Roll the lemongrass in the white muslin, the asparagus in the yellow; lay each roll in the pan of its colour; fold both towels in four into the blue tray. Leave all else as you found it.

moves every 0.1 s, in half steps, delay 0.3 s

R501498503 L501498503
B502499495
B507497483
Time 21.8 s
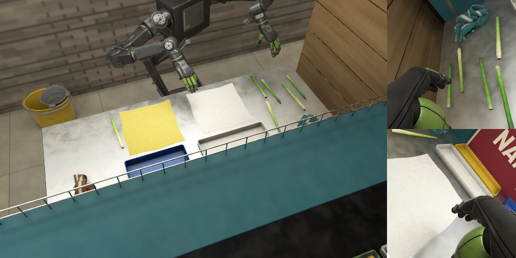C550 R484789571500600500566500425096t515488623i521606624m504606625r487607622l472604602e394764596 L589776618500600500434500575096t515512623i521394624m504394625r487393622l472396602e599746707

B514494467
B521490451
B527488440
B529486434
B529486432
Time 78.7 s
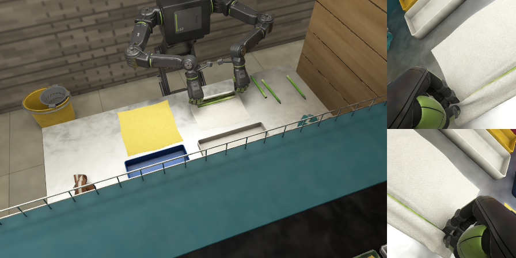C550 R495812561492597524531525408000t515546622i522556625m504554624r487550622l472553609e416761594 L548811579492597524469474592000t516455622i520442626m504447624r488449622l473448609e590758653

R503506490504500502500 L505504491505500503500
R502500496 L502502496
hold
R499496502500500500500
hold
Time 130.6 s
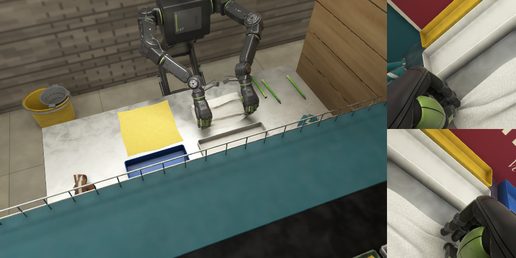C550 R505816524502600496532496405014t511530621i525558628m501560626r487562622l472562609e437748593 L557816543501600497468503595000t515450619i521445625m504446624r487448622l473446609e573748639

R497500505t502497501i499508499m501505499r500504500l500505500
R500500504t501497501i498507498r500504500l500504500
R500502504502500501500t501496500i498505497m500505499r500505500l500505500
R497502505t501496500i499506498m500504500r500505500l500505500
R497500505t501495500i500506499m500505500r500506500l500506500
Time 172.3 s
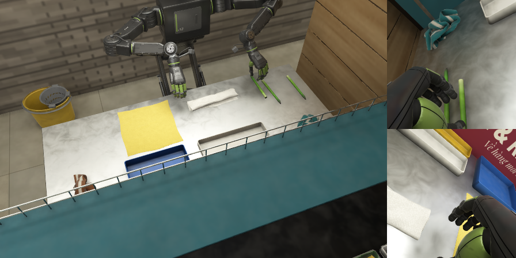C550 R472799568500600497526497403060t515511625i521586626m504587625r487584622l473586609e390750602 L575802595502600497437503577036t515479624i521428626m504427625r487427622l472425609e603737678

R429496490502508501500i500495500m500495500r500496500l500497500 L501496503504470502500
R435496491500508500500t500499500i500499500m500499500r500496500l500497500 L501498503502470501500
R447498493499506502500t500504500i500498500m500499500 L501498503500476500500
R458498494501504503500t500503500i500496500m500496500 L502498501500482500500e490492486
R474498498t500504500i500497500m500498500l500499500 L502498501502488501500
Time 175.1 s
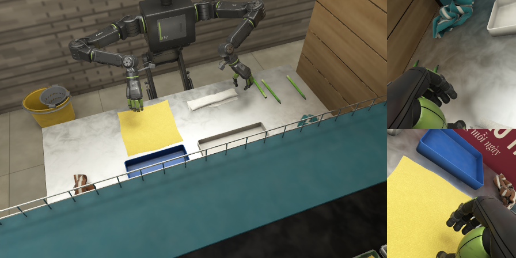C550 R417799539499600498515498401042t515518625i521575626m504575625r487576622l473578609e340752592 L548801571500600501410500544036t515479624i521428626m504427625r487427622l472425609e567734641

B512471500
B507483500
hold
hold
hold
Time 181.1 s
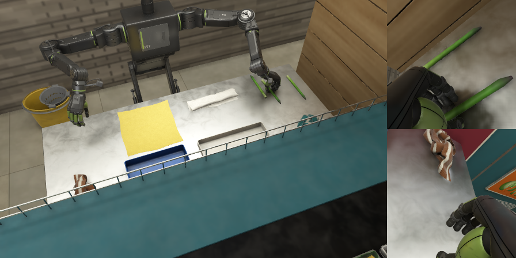C550 R356798520499600498481498402042t515518625i521575626m504575625r487576622l473578609e309755602 L599820587501600500407501464025t515473624i521434625m504433625r487433622l472431609e564749651

Lt500497500i500505500m500504500r500505500l500505500
Lt500497500i500505500m500505500r500505500l500505500
Lt500496500i500505500m500505500r500505500l501505500
Lt500501500i500500499m500505500r500505500l501505500
Lm500505500r500505500l500505500
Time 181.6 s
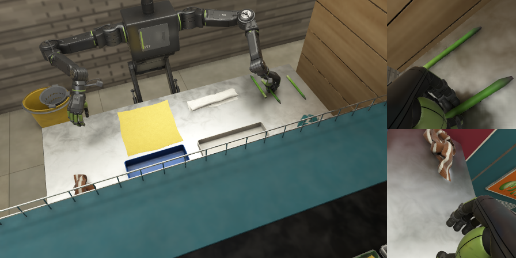C550 R356798520499600498481498402042t515518625i521575626m504575625r487576622l473578609e309755602 L599820587501600500407501464014t515469624i521442626m504439625r487441622l472439609e564749650

Lt500495499i500504499m500500499l500504500
Lt501489497i500506499r500501500
Lr500501500
Lt500491498m500501500r500502499
hold
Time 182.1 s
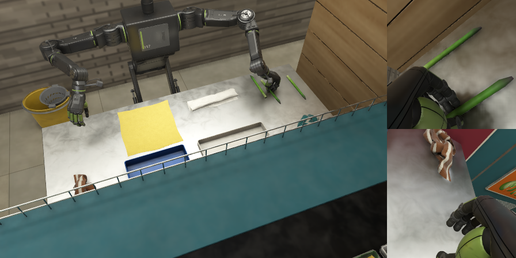C550 R356798520499600498481498402042t515518625i521575626m504575625r487576622l473578609e309755602 L599820586501600500407501464011t515470624i521444625m504444625r487447622l472447609e564749650

hold
Lr501502499
hold
L499494502
L499486502
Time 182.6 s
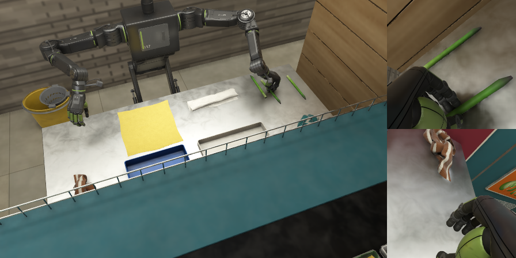C550 R356798520499600498481498402042t515518625i521575626m504575625r487576622l473578609e309755602 L599820586501600500407501464010t515469624i521445625m504444625r487447622l473447609e564749650

L496472498500502500500t500492498i499506499l500501500
L488458494500506500500i499505499m500501500
L473448483499514502500l500499500
L453444473501522503500t500498500m500501500l500499500
L435452468499526502500t500500502i501501501m500504501
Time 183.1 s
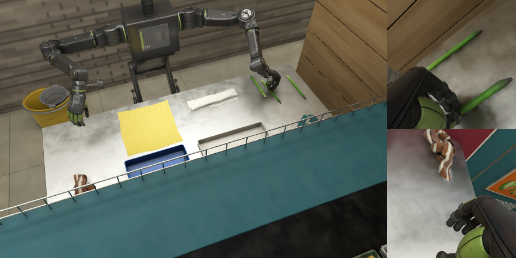C550 R356798520499600498481498402042t515518625i521575626m504575625r487576622l473578609e309755602 L598815586501600500406501466000t515461623i521449625m504444625r488448621l472448609e564747651

L452474479500518500500t500500502
Lt500498501i500501500m500504500
Lt500496500m500501500
L501498503t500495498i499502499m500502499
Lt500498499i500496501m500502498r500501500
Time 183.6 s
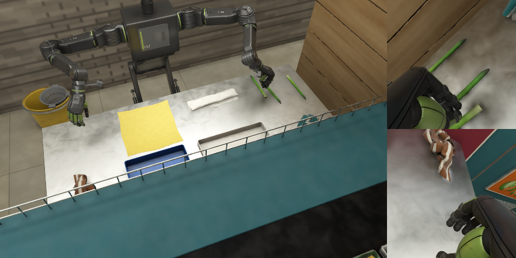C550 R356798520499600498481498402042t515518625i521575626m504575625r487576622l473578609e309755602 L587806580500600500402500481000t515462625i521449626m504448626r488449621l472447609e563744652

Lt500512502i500485504m501509489r501505496l501502499
L499498502t501525503i499465504m502512471r503516479l507511490
Lt501543500i496450499m502506459r503515459l510518471
Lt501534498m501498467r501505457l505512459
Lt500525495i496479495r499494471l499501465
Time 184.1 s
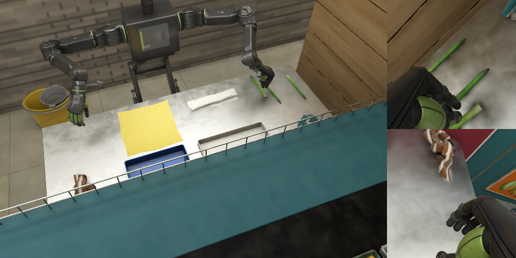C550 R356798520499600498481498402042t515518625i521575626m504575625r487576622l473578609e309755602 L587806580500600500402500481003t514467626i521443627m505457617r489453618l473449608e563744652

Lt500512497i498491497r499495488
Lm500498496
Lr500500498l500499498
L501498503t500499500i499500500r500499499
L503498504i500501500
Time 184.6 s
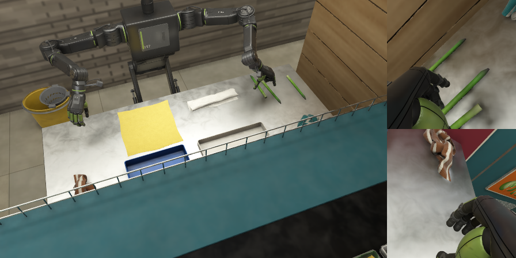C550 R356798520499600498481498402042t515518625i521575626m504575625r487576622l473578609e309755602 L587806580500600500402500481069t515511623i516396624m506458577r490460567l478462561e563744651

L506500505500498500500t500496501
L508500506500496500500t500498501i500503501
L508502506500496500500t500495501i500506502
L509502509500496500500t500492502i500510503m500500499r500500498l501500498
L511502510498496499500t500495500i500506500m500501500r500501500l501500500
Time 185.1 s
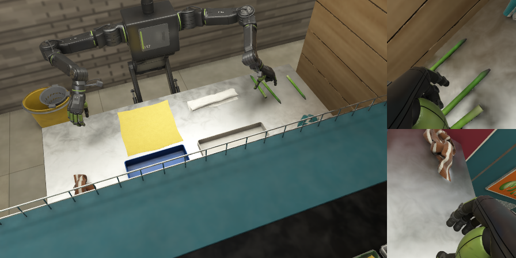C550 R356798520499600498481498402042t515518625i521575626m504575625r487576622l473578609e309755602 L588806580500600500402500480068t515509624i515396624m506456574r490460566l478461560e563744652

L511502508498494499500t500497499i500502499m500500501r500500501
L511502508500494500500t500499499i500500499m500500501r500500501
L511502508500494500500t500496500i500503500
L511502508t500496501i500505501m500500499r500500499l500500499
L511502508500496500500t500498500i499500500
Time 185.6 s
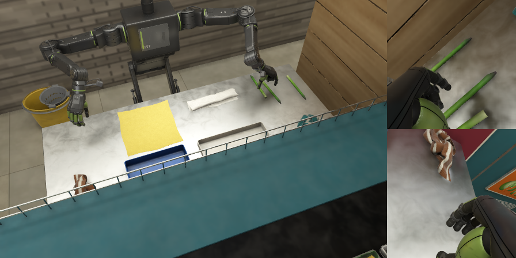C550 R356797520499600498481498402042t515518625i521575626m504575625r487576622l473578609e309755602 L591807582500600500403500476056t515502624i515405625m506457574r490460566l479461560e564745652

L511502508500494500500t500497498i500503498r499500500l500501500
L511502508501494498500t500497498i500506493r500500501l500500501
L511502508501496498500t500495495i500510487m500500501
L511502508500496500500t500495493i500504492
L511502510500494500500t500492488i500503492
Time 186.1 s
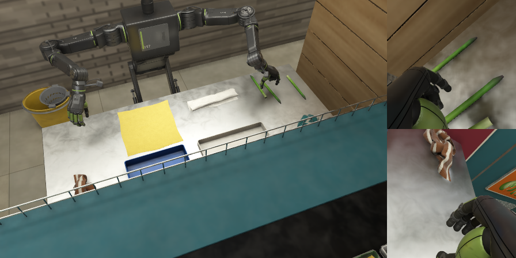C550 R356798520499600498481498402042t515518625i521575626m504575625r487576622l473578609e309755602 L594809584500600500404500470047t516496623i515412623m506456574r490460566l479461560e564746652

L511502510500494500500i501504493
L510504507498496499500t500495492i501505494
L508506506498496499500t500496495i501504497
L508508506500496500500t501493496i501504499
L506510505t500496498i500505500
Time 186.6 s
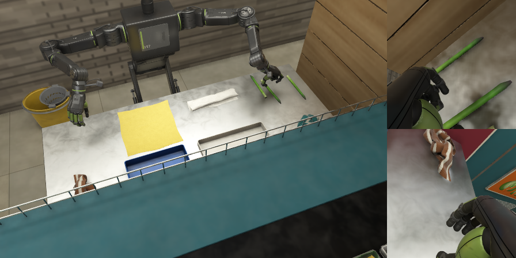C550 R356798520499600498481498402042t515518625i521575626m504575625r487576622l473578609e309755602 L597810586500600500406500467033t516487611i516421609m506456575r490460566l479461560e564746652

L503512504t500495499i500505500
L501512503t500497500i500505500
L499512502t501497500i501505500
L499510502
L499506502t500498500
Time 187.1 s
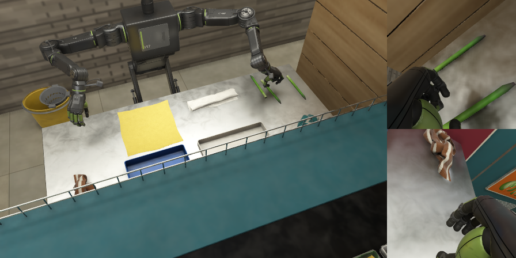C550 R356798520499600498481498402042t515518625i521575626m504575625r487576622l473578609e309755602 L599813587500600500406500465022t516479606i517428608m506456575r490460566l479461560e564747652

L499502502t500497500i500501500
Lt501497500
Lt500500499i500502500m500500499r500500499l500500499
Lt500501500i500501500
Lt500499500i500501500
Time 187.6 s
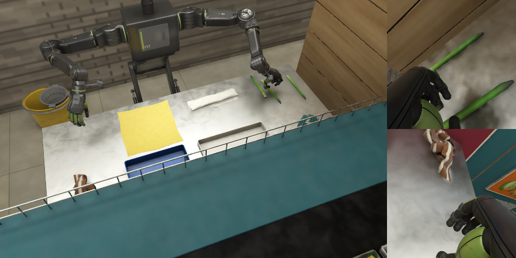C550 R356798520499600498481498402042t515518625i521575626m504575625r487576622l473578609e309755602 L599815586500600500406500465016t517475606i517433608m506456575r490460566l479461560e564748652

Lt500496500i500503499m500500498r500499498l500500498
Lt500499500i500499500m500500501r500500501l501500500
Lm500500501r500500501
Ll500500501
hold
hold
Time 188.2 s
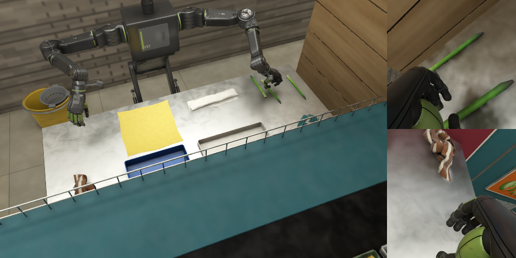C550 R356798520499600498481498402042t515518625i521575626m504575625r487576622l473578609e309755602 L599815586500600500406500465013t517473606i518434607m506457574r490460566l479461559e564748652

L498504504
L498510504500498500500
L499518506
L496524507500498500500
L496528507
L497524505
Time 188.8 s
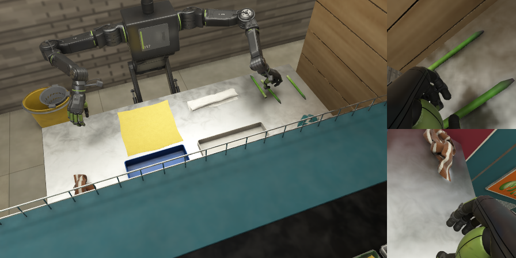C550 R356798520499600498481498402042t515518625i521575626m504575625r487576622l473578609e309755602 L598817587500600500407500464014t517473606i518433607m506457574r490460566l478461559e564749652

L497518505500498500500
L497510505
L498506504
L501506503500500500500
hold
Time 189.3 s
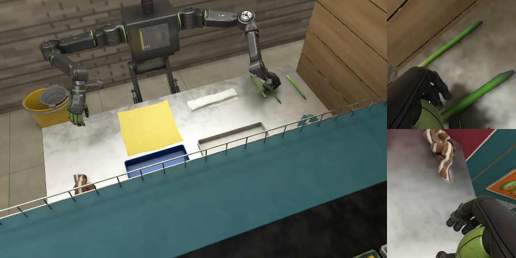C550 R356797520499600498481498402042t515518625i521575626m504575625r487576622l473578609e309755602 L598823588500600500407500463014t517474606i518433607m506457574r490460566l478461559e564751651

hold
L499498502
hold
hold
L499498502
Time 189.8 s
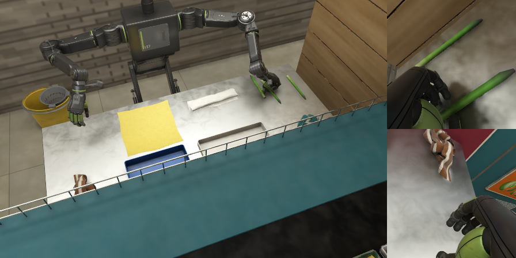C550 R356798520499600498481498402042t515518625i521575626m504575625r487576622l473578609e309755602 L598824588500600500407500462014t517474606i518433607m506457574r490460566l478461559e564751651

L500500500
L500502500
L499502502
hold
L499500502
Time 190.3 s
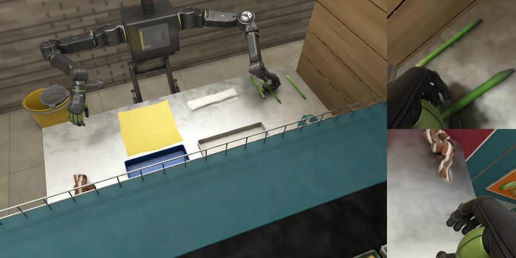C550 R356798520499600498481498402042t515518625i521575626m504575625r487576622l473578609e309755602 L598824588500600500407500462014t517474606i518433607m506457574r490460566l478461559e564751651

hold
L499500502
hold
L501500503
hold
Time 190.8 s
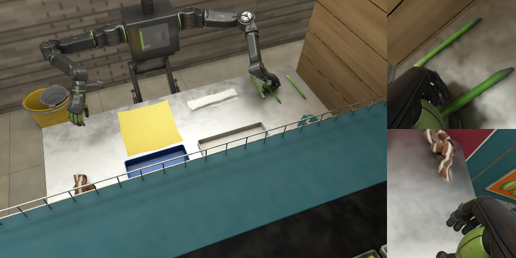C550 R356798520499600498481498402042t515518625i521575626m504575625r487576622l473578609e309755602 L598825588500600500407500462014t517474606i518433607m506457574r490460566l478461559e564751651

hold
Lt500498500i500502500
Lt500495500i500505500
hold
Li500505500
Lt500498500i500505500
hold
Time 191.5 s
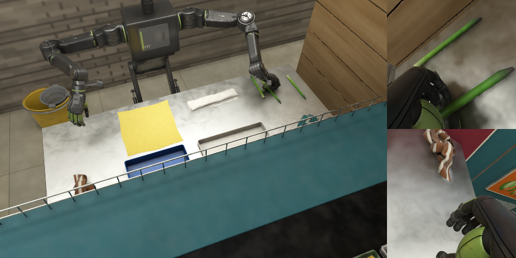C550 R356798520499600498481498402042t515518625i521575626m504575625r487576622l473578609e309755602 L598825588500600500407500462011t517472606i518435607m506457574r490460566l478461559e564752651

Li500500501
Lt501500499i501501499m500500499r500500499
L499500502t501498498i501503498m500500497r500500497l501500497
hold
Lt500497499i500504499m500500497r500500497
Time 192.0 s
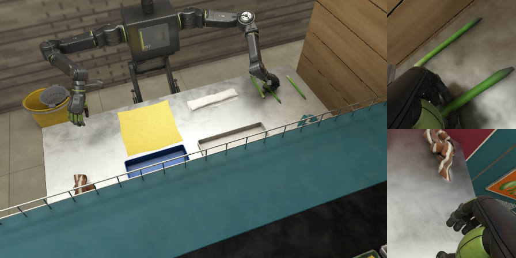C550 R356798520499600498481498402042t515518625i521575626m504575625r487576622l473578609e309755602 L598825588500600500407500462005t517469606i518440608m506457574r490460566l478461559e564752651

L499500502m500500497r500500497l500500498
Lm500500497r500500497l500500498
Lm500500497r500500497l500499498
Lm500500497l501499498
hold
